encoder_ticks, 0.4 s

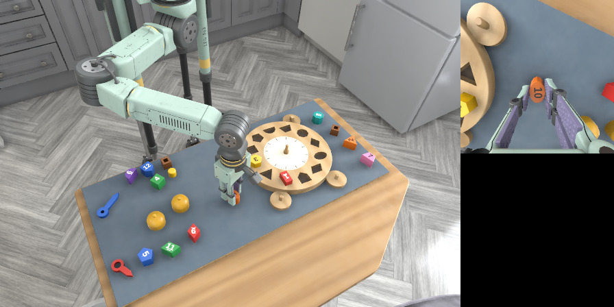R joints 59 96 -93 103 -84 86 22, 724 -62 44, 0 1 -100, 37 -93 -1, 26. Torso joints 576. Base. Camera 1205 -324 838, -58 31 -75, 47 88 0
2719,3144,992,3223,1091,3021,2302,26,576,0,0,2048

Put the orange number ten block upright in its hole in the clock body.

2720,3155,1005,3222,1104,3031,2301,17,576,0,0,2048
